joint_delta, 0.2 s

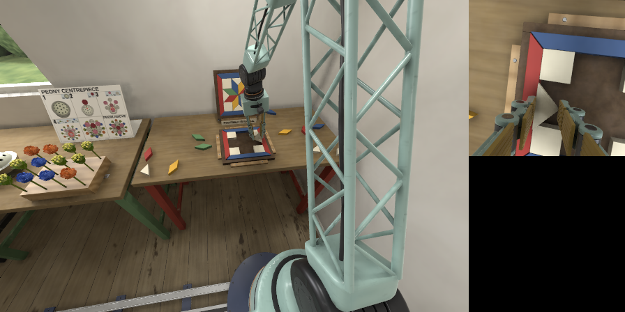R joints -3 33 113 -17 35 17, 719 -21 72, 0 -17 -99, 0 99 -17, 37. Torso joints 25. Base. Camera 58 199 652, 66 -9 -75, -13 -99 0

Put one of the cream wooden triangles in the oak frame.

R500506503495492505490 B500500500
